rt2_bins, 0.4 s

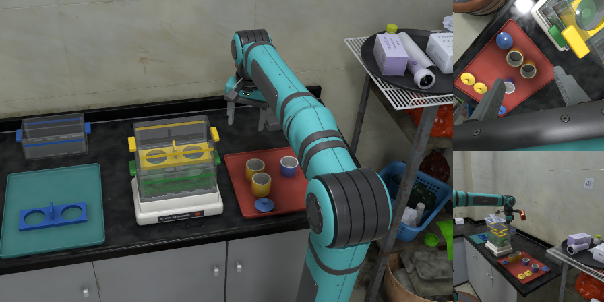R 517 215 999, 0 1 -100, 11 99 1, 72. Base. Camera -653 77 1893, 75 12 -65, 18 -98 2

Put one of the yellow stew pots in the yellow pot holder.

0 138 101 61 128 128 109 89 128 128 128
